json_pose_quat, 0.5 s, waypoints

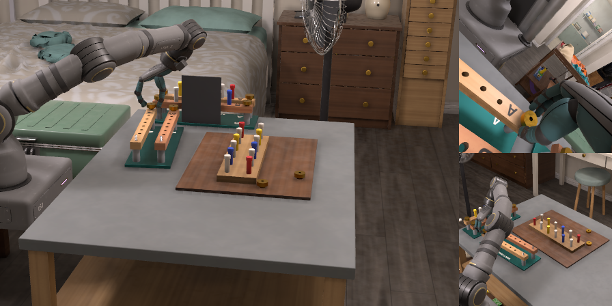R 348 336 82, 0 0 -100, -100 0 0, 28, tips 13 19 105, 17 60 105, 3 59 105. Base. Camera 834 -1588 662, -13 93 -34, 99 15 2
{"arm": {"position": [0.348, 0.336, 0.082], "rotation": [0.002, 0.706, -0.708, 0.000], "gripper": 0.028, "thumb": [0.013, 0.019, 0.105], "index": [0.017, 0.060, 0.105], "middle": [0.003, 0.059, 0.105]}, "base": [0.000, 0.000, 0.000]}

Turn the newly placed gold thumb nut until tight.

{"arm": {"position": [0.349, 0.336, 0.082], "rotation": [-0.004, 0.536, -0.844, 0.001], "gripper": 0.006, "thumb": [0.013, 0.025, 0.105], "index": [0.017, 0.056, 0.105], "middle": [0.003, 0.054, 0.105]}}
